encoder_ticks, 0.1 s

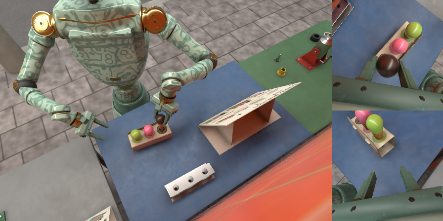R joints 49 35 -59 106 91 -70 -6, 451 -34 113, 12 66 -74, 98 -18 0, 55. L joints 33 53 -26 127 100 -110 43, 426 244 174, 28 -26 -92, -66 -75 1, 47. Torso joints 367. Base. Camera 858 287 980, -51 -2 -86, 3 100 -3
2604,2450,1371,3252,3081,1255,1976,55,2420,2652,1752,3490,3182,791,2539,47,367,0,0,2048

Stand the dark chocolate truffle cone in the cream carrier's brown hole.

2604,2451,1371,3252,3081,1255,1977,55,2363,2626,1770,3471,3129,809,2496,46,367,0,0,2048
